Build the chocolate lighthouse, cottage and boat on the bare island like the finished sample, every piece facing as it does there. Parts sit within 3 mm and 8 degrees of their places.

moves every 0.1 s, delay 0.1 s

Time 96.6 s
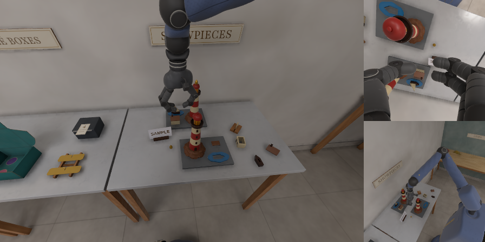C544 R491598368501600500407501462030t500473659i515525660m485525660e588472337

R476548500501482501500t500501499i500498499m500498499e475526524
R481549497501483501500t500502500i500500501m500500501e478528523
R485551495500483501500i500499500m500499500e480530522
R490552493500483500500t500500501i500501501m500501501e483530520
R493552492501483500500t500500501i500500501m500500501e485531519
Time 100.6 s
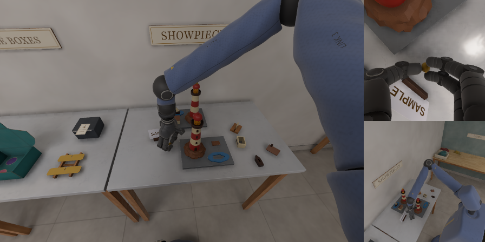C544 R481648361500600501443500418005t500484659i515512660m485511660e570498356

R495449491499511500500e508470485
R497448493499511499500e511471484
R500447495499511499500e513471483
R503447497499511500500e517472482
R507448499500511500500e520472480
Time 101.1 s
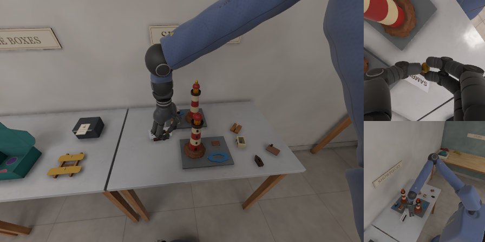C544 R481623358500600500428500430005t500484659i515512660m485511660e574484348

R511449500500510500500e521474479
R515450501499510499500e524476478
R520452503499511499500e527479478
R524455504500512499500e530481477
R530460504500512500500e533484477
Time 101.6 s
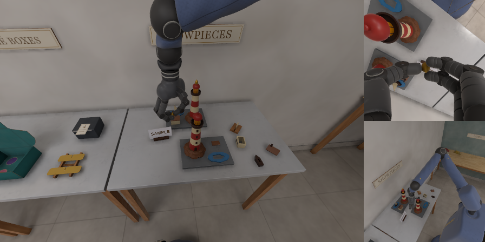C544 R491594360500600501414500448005t500484659i515512660m485511660e591468333

R536465504499513500500e536488476
R540475504499515499500
R541487503500516499500
R532501501500513499500
R521511499500508499500
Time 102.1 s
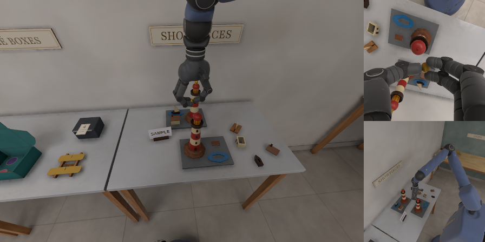C544 R511584362499600500404499472005t500484659i515512660m485511660e610466323

R508510499500504499500e506505501
hold
hold
hold
R500501495
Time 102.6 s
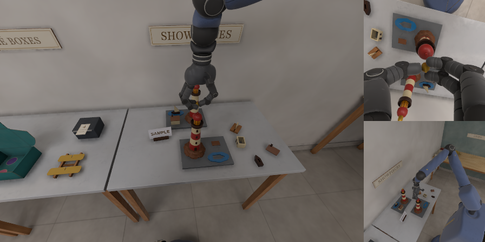C544 R514586361500600500403500476005t500484659i515512660m485511660e612467323

R501503492
R501504490
R500504490500500501500
R500503493
R500503495
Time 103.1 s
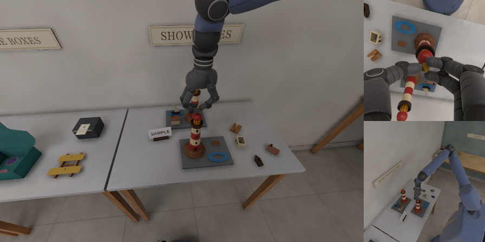C544 R514589358499600500403499476005t500484659i515512660m485511660e614468323

R499503497
R498504499
R499505499
R499506499
R499506499
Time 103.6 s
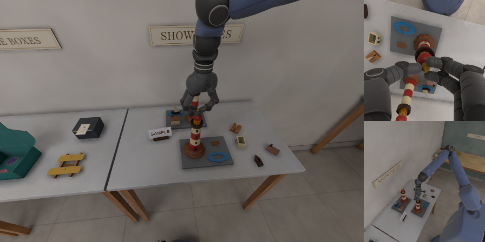C544 R515592357499600500403499476005t500484659i515512660m485511660e614470324

R499505499
R499503499
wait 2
Rt500501500i500499500
Rt500500501i500499500
Rt500498500i500502500m500502500
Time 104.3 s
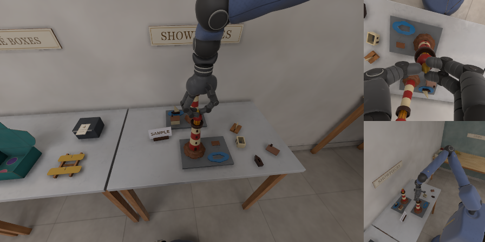C544 R515593357499600500403499476005t500484659i515512659m485511660e614471325

Rt500497500i500503500m500503500
Rt500496499i500505500m500505500
Rt500493500i500510501m500511501
Rt500493500i500514502m500515501
Ri500514502m500514501
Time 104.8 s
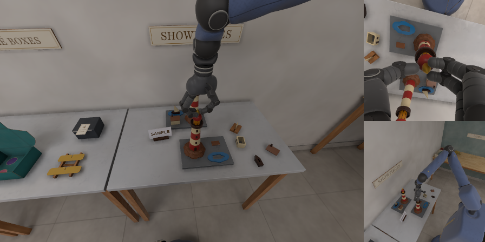C544 R515594357499600500403499476021t500476658i515519658m485521660e614471325

Ri500512502m500510500
Ri500504501m500501500
R499493499i500498500m500497500
R499484499i500496500m500496500e501491492
R499477499
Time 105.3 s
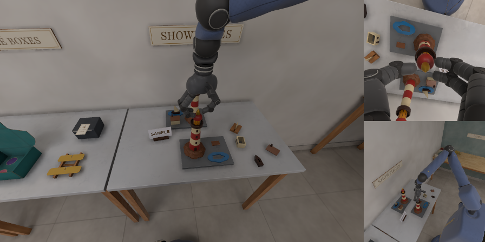C544 R515591357499600500403499476030t500474658i515527660m485526660e614469323

R499475498i500498500
R499481498
hold
hold
hold
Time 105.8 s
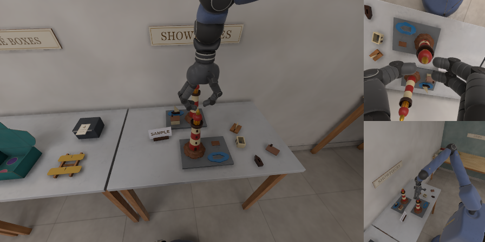C544 R515584357499600500403499476028t500474658i515525660m485525660e615466320

hold
Rt500497503i500502503m500502503
Rt500486512i500516513m500516513
Rt500462520i500540520m500540520
Rt500446515i500550515m500550515
Rt500455506i500543505m500543505
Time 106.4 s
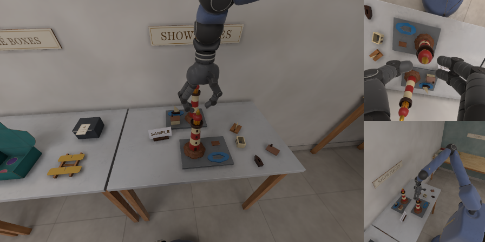C544 R515584357499600500403499476082t500448676i515552678m485553678e615466320

hold
Rt500487497i500515497m500514497
hold
hold
Rm500502500
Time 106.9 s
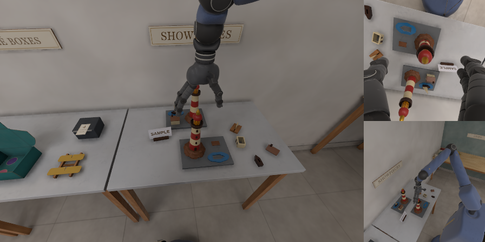C544 R515584357499600500403499476152t500409677i515590678m485589678e615466320

R501493500t500509500i500491500m500491500
R505483500500501500500t500513500i500487500m500487500
R516477501500503500500t500512500i500488500m500489500
R530478502500506499500t500509500i500489500m500489500e524495477
R542487504500508499500t500506500i500488500m500489500e530500477
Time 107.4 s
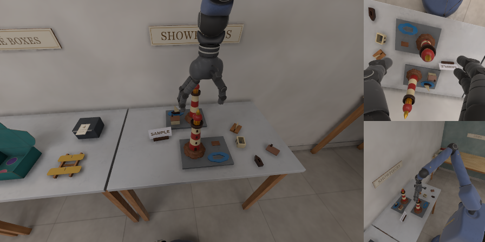C544 R520577358499600500402499479132t500422677i515577678m485577678e621463313

R546498506500508499500t500505500i500488500m500489500e534508481
R547509507500507499500t500506500i500489500m500489500e534515486
R545518508500506499500t500507500i500488500m500489500e533519489
R542524507500505499500t500508500i500488500m500489500e530521492
R540529506500505499500t500508500i500488500m500489500e528523494
